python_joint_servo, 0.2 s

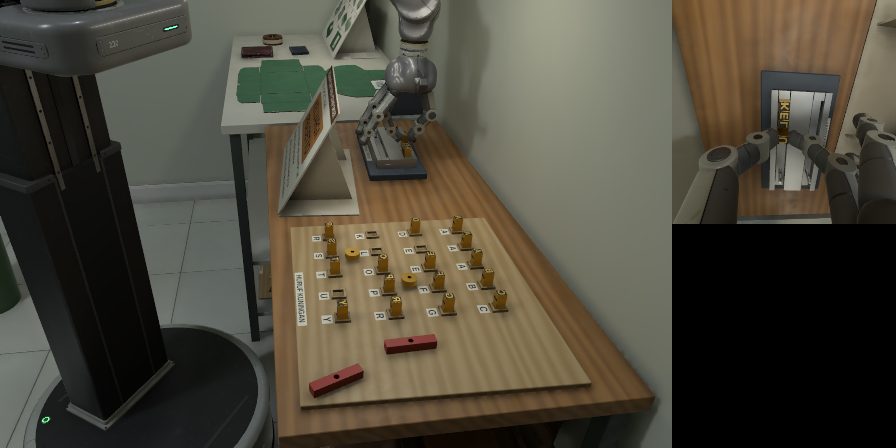R joints -69 67 -29 80 26 53 160, 457 485 901, -3 -2 -100, -85 -53 3, 9, tips 0 -19 176, 30 98 176, 0 14 178, -30 98 175. Torso joints 934. Base. Camera 842 -622 1372, -38 76 -53, 89 45 0
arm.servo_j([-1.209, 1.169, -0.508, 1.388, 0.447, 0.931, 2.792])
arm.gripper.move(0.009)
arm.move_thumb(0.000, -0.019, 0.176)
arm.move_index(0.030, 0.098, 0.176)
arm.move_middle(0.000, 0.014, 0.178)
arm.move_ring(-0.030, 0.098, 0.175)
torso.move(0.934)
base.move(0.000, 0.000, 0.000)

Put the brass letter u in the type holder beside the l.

arm.servo_j([-1.203, 1.185, -0.502, 1.381, 0.460, 0.916, 2.792])
arm.gripper.move(0.000)
arm.move_thumb(0.000, -0.006, 0.171)
arm.move_middle(0.000, -0.004, 0.170)
